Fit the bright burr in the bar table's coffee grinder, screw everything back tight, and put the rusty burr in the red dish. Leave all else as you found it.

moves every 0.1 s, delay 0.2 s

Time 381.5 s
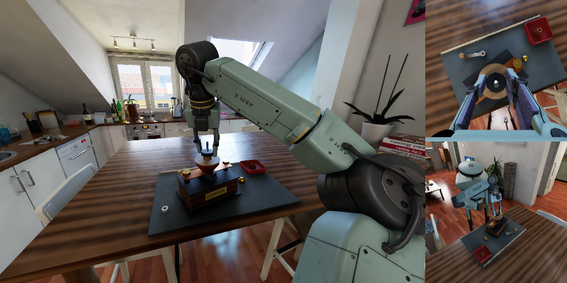C518 R495541356506593537599499486040e556533293 E513519

R501501501499452501500
R501501501499445500500e511528513
R500500500500444500500e506517508
R499499500500444500500e500512509
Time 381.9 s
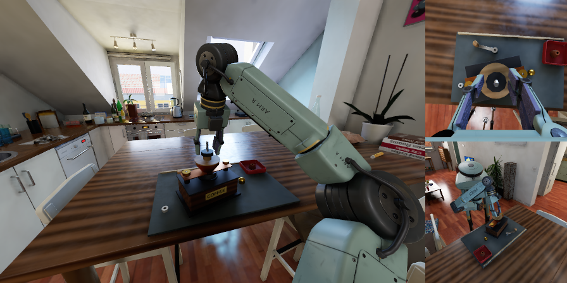C518 R495541357485593534592500540049e560542297 E513519

R500500500500443500500e493506512
R500501501499445500500e487501513
R500500500500448500500e485487505
R499500500500458500500e486478496
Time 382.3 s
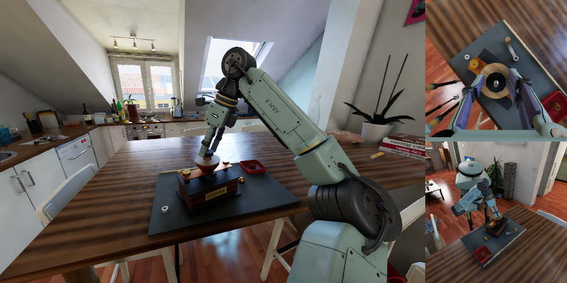C518 R495541357465593512532500595049e561548302 E513519

R500499500500471500500e489477492
R500499500500485500500
hold
hold
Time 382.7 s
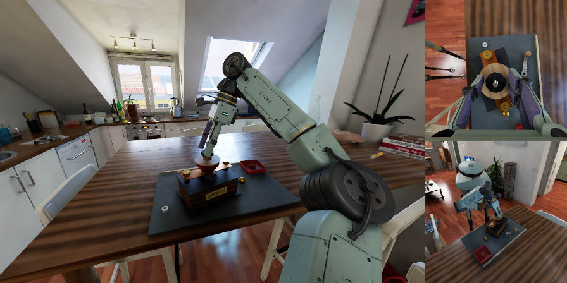C518 R495541357464593491478501598049e555541302 E513519

hold
R501500500501510500489e507495489
R501501500501521500500
R501500499501537500500e520494474
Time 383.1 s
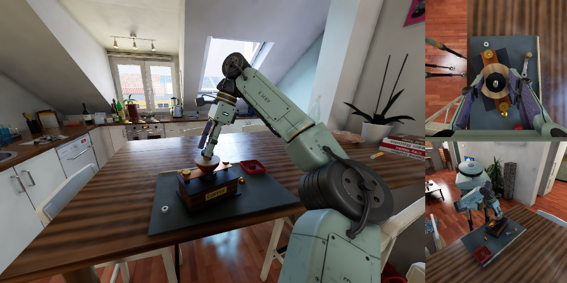C518 R495541357464593491478501597049e554540302 E513519

R500500499501549500500e521499477
R500500500501554501500e517502482
R500500501500555501500e509500488
R500500501500556501500e502496493
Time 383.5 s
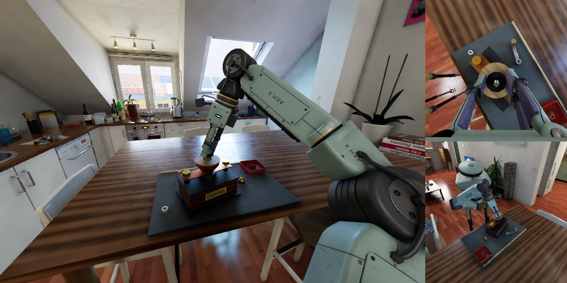C518 R495541357466593514535499594039e561538293 E513519

R499500501500556500500e495493499
R500499501500557501500e488486500
R500499501500554501500e483486506
R500499501500542500500e483493512
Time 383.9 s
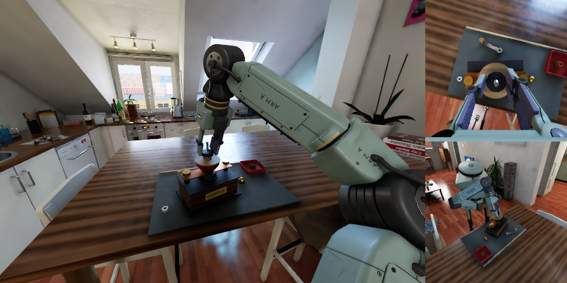C518 R495541356486593535593499538039e563537289 E513519

R500499501500528500510e487499514
R500499501500505501500
R500500500500485500500
R500500499500465500500e513526511
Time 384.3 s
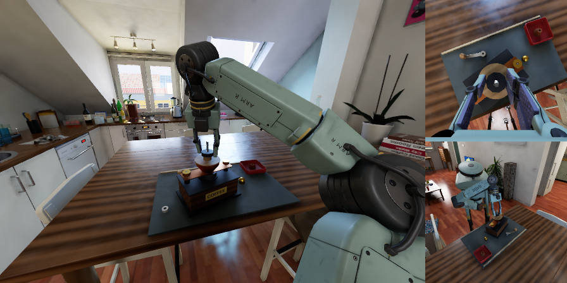C518 R495541357506593538599500486044e556533293 E513519

R500500499500451500500
R501501501499445500500e511527511
R500501501499445499500e505518509
R500500500500445499500e500512509
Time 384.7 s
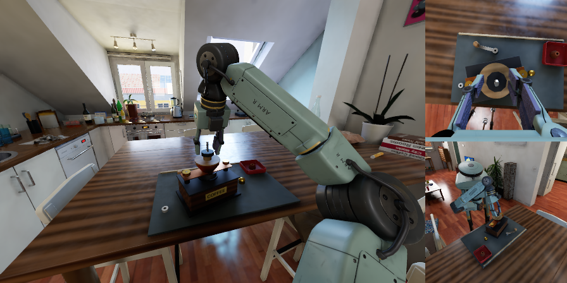C518 R495541356485592535591500541049e561543297 E513519

R500500500500444500500e495505509
R500500500500444500500e488500512
R500500500500446500500e484489508
R499500500500457500500e485480499
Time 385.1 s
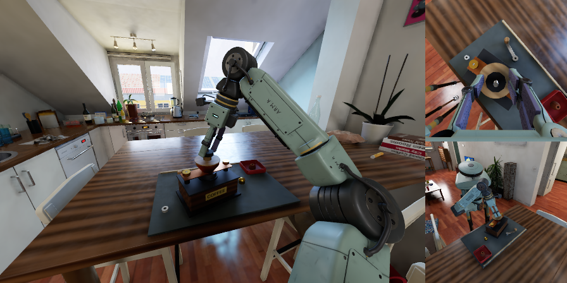C518 R495541357465593513533500594049e561548301 E513519

R500499500501473500488e490477492
R500500499501494499500
R500500500500515499500e508489483
R501501500500535500500
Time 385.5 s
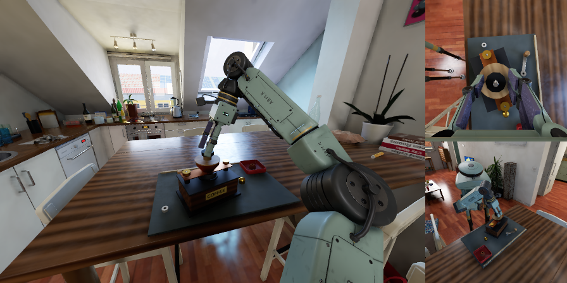C518 R495541357463593493481499598045e555541302 E513519

R501501500500549500500e520498476
R501501500500555500500e516506486
R500501500500556500500e510503491
R500501500500557500500e503494490
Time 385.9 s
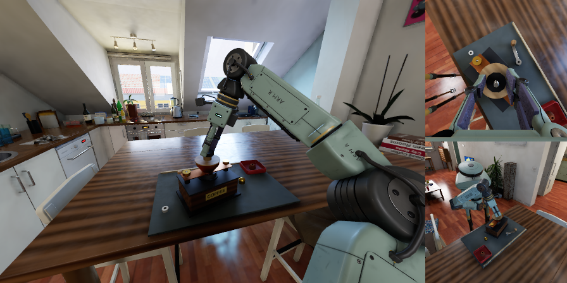C518 R495541357465593513534500594040e561538293 E513519

R500501500500555500500e496490494
R500501500500556500500e489487499
R500501500500554500500e484487506
R500501500500543500500e484493512
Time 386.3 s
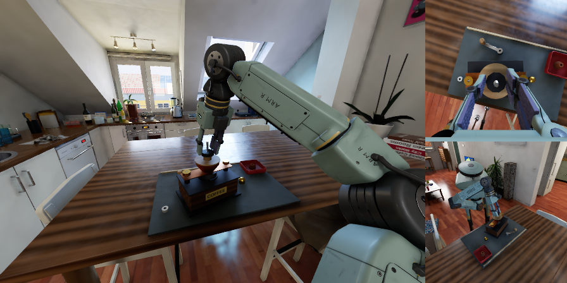C518 R495541357486593535592500538040e563536289 E513519

R500501500500528500510e488500513
R500501500500505500508
R500501500500484500500
R500500500500465500500e513526512
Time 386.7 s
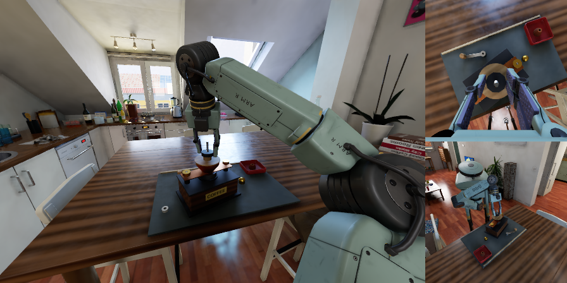C518 R495541357506593537599500486043e556533293 E513519

R500500500500451500500
R500500500500445500500e512528511
R501500500500445500500e506518508
R500500500500444500500e500512509
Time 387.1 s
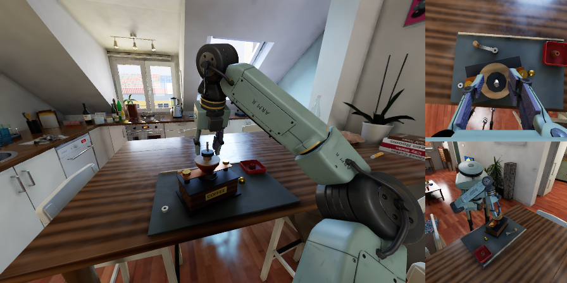C518 R495541356485593535591500540049e561542297 E513519

R500500500500444499500e494504510
R500500500500445499500e487499513
R500500500500446500500e484489508
R499501500500458500500e486481499
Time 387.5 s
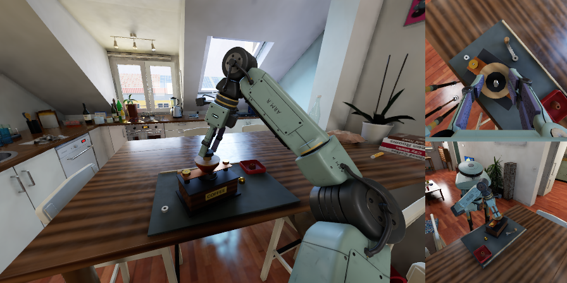C518 R495541356465593513532499595049e561548301 E513519

R500499500500471500500e489478494
R500499499501486500500
R500500500501495500500
Re499497498
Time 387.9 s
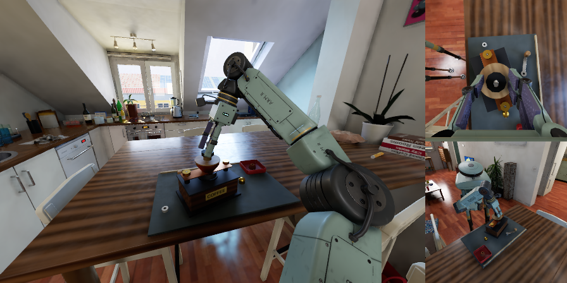C518 R495541357463593492479500598049e555542302 E513519

hold
hold
R500500500499510499489
R500501501499521499500
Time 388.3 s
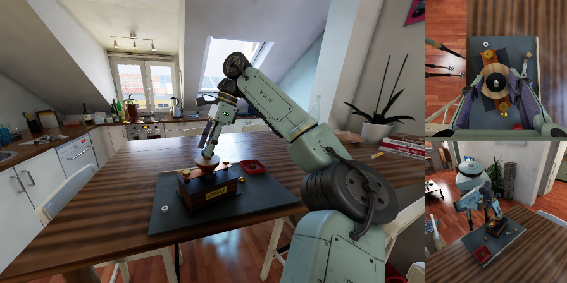C518 R495541356463593492476499597049e555540301 E513519

R500500500500536500500
R500500500500549500500e520495474
R501500500500555500500e516500482
R501500500500555500500e510500488
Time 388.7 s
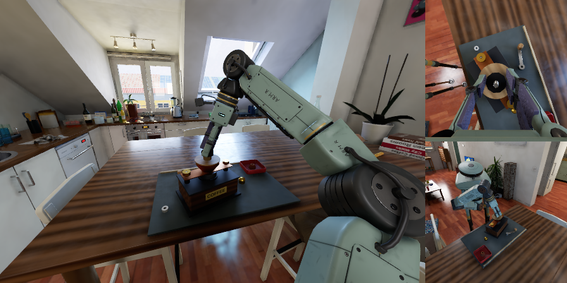C518 R495541357464593506516500599039e559538295 E513519

R501500499501555500500e503497493
R501500500500556500500e495493499
R500499499500557500500e487488502
R500499499500554499500e482487508
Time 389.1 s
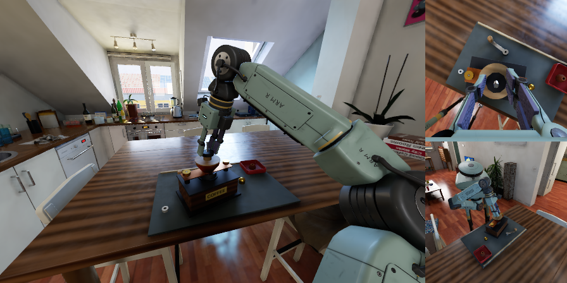C518 R495541357479593531583500556039e563537289 E513519

R500499499500542500500e483492512
R500499499500526500509e487499513
R500499499500505500500
R499499499499485500500
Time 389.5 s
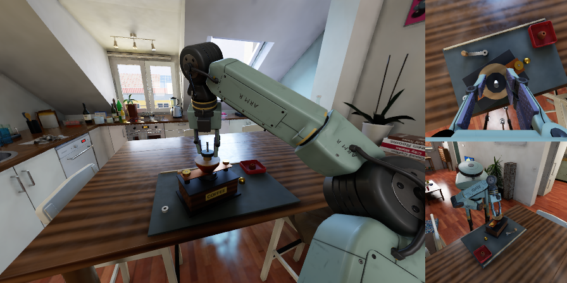C518 R495541357504593537599500490039e558533292 E513519

R500500500499465500500
R500501501499451500500e514534517
R501501501500445500500e512528513
R500501500500444500500e508516505
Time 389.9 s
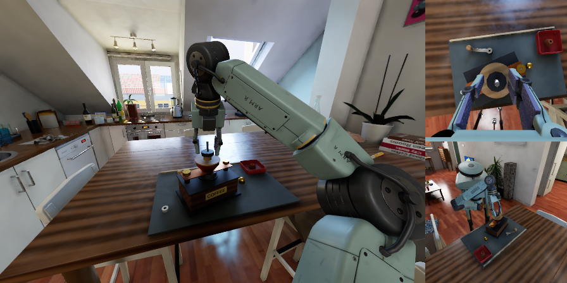C518 R495541356493593536598499521048e559538296 E513519

R500499500499445500500e500511508
R500500500499445500500e493506511
R499501501499444500500e488498510
R500500500500447500500e485488506
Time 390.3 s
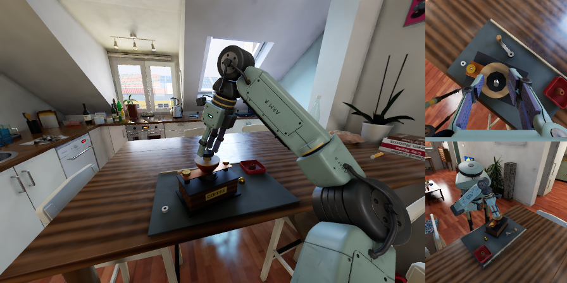C518 R495541357468593519551500586049e562547300 E513519

R500499499500458500500e486481499
R500499500500473500489e490479492
R500500500501495500500
R500500500501515500500
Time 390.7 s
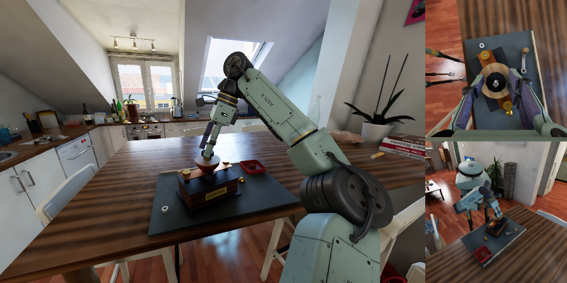C518 R495541356464593494486501599048e556543303 E513519

R501501500500535500500e517493476
R501500500500549500500e519497475
R501501500501556499500e517501481
R501501500500556499500e510500488
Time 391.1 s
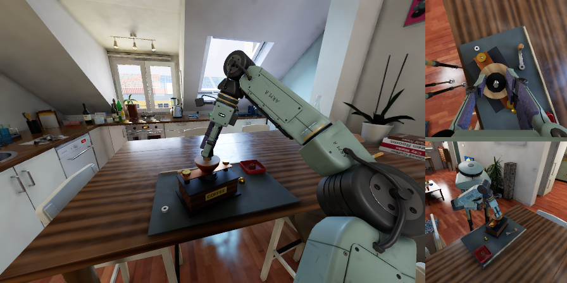C518 R495541357463593505516500599039e559538296 E513519

R501501500500557500500e503497493
R500501500500556500500e496491494
R500501499500557500500e489486498
R500501499500554500500e483488507
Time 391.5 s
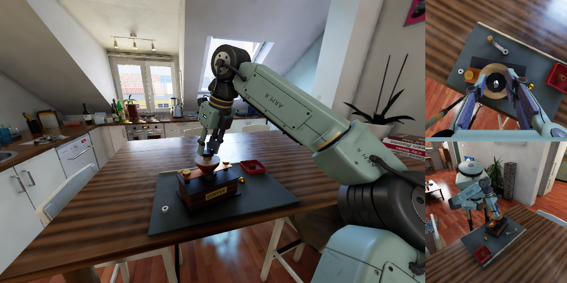C518 R495541357479593531583500556039e563538290 E513519

R500501499500543500500e483494513
R500500499500528500510e487500514
R500500499500505500500
R500500499500485500500
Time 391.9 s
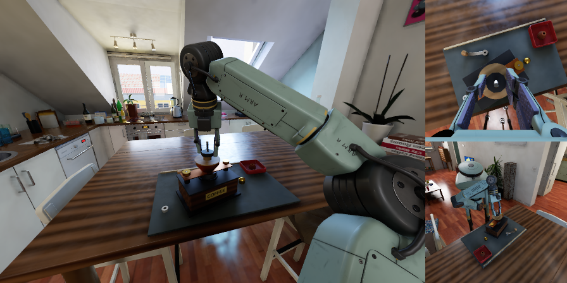C518 R495541357504593537600500490039e557533292 E513519

R500500500500465500500e513525512
R500500501499452500500
R500501501499446500500e511526511
R500501500500445500500e506519508
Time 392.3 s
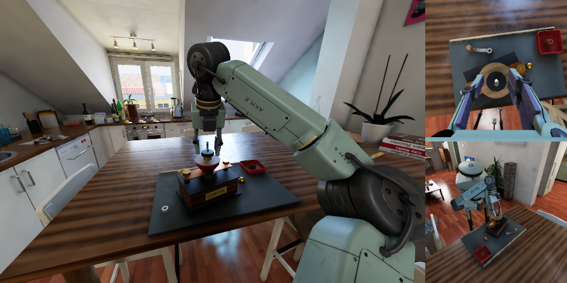C518 R495541356492593536598500522049e559539296 E513519

R500500500500445500500e500513509
R500500500500444500500e495505509
R500500500500444500500e488500513
R500500500500447500500e485488507
